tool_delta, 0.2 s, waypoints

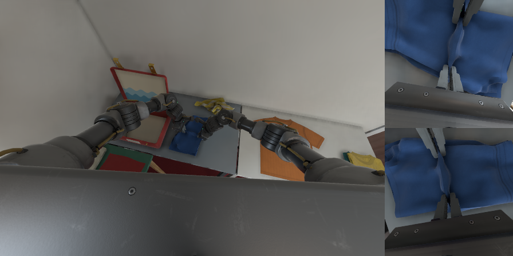R 47 783 378, -36 93 12, 33 0 95, 9. L -58 784 415, 20 98 -7, -34 0 -94, 6. Base. Head 3 61. Camera 803, 0 87 48, 100 0 0

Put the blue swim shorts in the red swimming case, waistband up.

R505501485500500500498 L502500484500500500499 B500500500
